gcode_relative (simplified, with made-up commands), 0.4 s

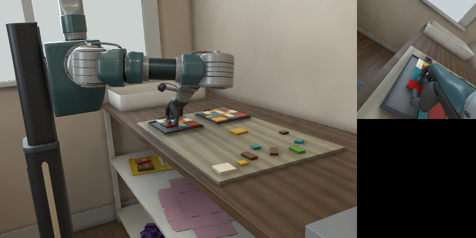R 399 122 28, -14 1 -99, 1 100 1, 11, tips 18 29 107, 18 64 108, 6 45 62, -10 43 56, -22 42 51. Base. Camera -97 -1101 400, 38 89 -25, 91 -41 -7

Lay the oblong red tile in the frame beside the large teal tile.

G91 G1 X0.8 Y1.0 Z-0.6 A0.0 B0.0 C0.0 S0.0
M100 (thumb) -0.7 -4.8 1.6
M100 (index) -0.2 3.9 1.4
